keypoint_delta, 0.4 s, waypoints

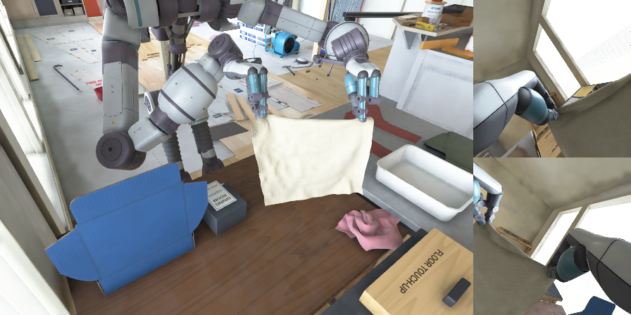R 71 358 651, 22 72 -65, 24 -69 -68, 0, tips 20 48 155, 26 64 155, 9 55 85. L 334 358 647, 4 79 -61, -4 61 79, 0, tips 22 -47 154, 25 -66 155, 9 -56 78. Base. Camera 736, 2 61 79, 100 -3 0

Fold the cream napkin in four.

R499519520488503503486504501t502510498i501495499m500500499 L502518485483506510479507509t501486496i502512496m500500500 B500500500
